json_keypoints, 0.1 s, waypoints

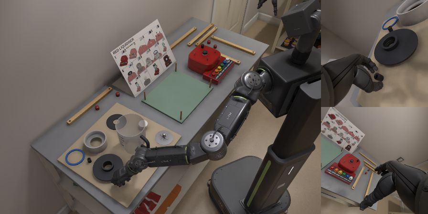R 448 -153 1286, 0 0 -100, 94 35 0, 81, tips 13 -10 103, 18 89 104, 3 90 105, -11 90 102, -24 88 86. L 55 812 879, 0 0 -100, -22 -98 0, 32, tips 13 -17 104, 20 -61 105, 6 -62 105, -8 -34 55, -18 -33 50. Base. Camera -583 884 2051, 62 -26 -74, -40 -92 -1
{"right": {"points": [448.5, -152.6, 1406.0, 401.3, -170.2, 1286.0, 495.6, -135.2, 1286.0], "thumb": [12.5, -10.4, 103.3], "index": [17.7, 89.1, 104.2], "middle": [3.3, 89.7, 105.3], "ring": [-10.6, 90.0, 102.2], "little": [-23.7, 87.9, 85.7]}, "left": {"points": [55.6, 811.8, 998.8, 49.4, 786.9, 878.7, 60.8, 837.7, 878.9], "thumb": [12.9, -17.1, 104.0], "index": [19.5, -61.4, 104.9], "middle": [5.6, -62.0, 104.8], "ring": [-8.1, -33.9, 55.1], "little": [-17.8, -32.8, 49.9]}, "base": [0.0, 0.0, 0.000]}

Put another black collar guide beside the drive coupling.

{"right": {"points": [448.4, -153.4, 1406.1, 401.0, -170.1, 1286.1, 495.4, -135.3, 1286.1], "thumb": [12.5, -10.3, 103.3], "index": [17.8, 89.0, 104.3], "middle": [3.3, 89.6, 105.3], "ring": [-10.6, 89.9, 102.2]}, "left": {"points": [55.3, 811.2, 994.9, 49.2, 786.6, 874.8, 60.4, 837.0, 875.0], "thumb": [13.0, -16.9, 104.1], "index": [19.5, -61.5, 104.9], "ring": [-8.1, -33.9, 54.4], "little": [-17.6, -33.0, 49.5]}, "base": [0.1, -0.1, -0.001]}
